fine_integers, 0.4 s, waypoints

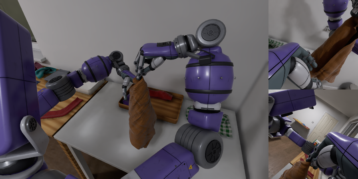R 450 -153 1222, -13 45 -88, -22 85 47, 0, tips 13 49 124, 25 49 125, 3 46 125, -10 44 55. L 504 -86 1054, -80 -19 -57, -24 97 0, 31, tips 15 -24 125, 23 -70 125, 6 -70 125, -10 -40 66. Base. Camera 85 -304 1468, 71 34 -61, 41 -91 -3
44985,-15283,122213,3853,-29597,-7348,0,1348,4886,12357,2545,4919,12541,265,4556,12465,-993,4360,5538,50449,-8587,105440,2615,-21686,1362,3130,1536,-2388,12457,2345,-7028,12505,609,-7008,12545,-974,-4016,6577,0,0,0

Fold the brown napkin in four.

44989,-15291,122213,3853,-29595,-7355,31,1685,6298,11787,2043,3891,12094,462,3826,12046,-992,4366,5538,49463,-9275,104736,2352,-21707,1235,3146,1535,-2438,12432,2351,-7045,12508,606,-6957,12538,-975,-3968,6590,2,-1,-1
